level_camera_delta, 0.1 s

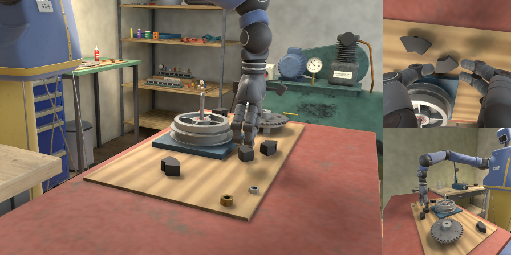R 159 311 930, 0 100 0, -39 0 -92, 54, tips 0 -39 163, 15 38 165, -15 38 165. Camera 374, 1 29 96, 100 -3 0

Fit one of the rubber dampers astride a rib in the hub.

R501505501500500500501t500500501i500500500m500500500
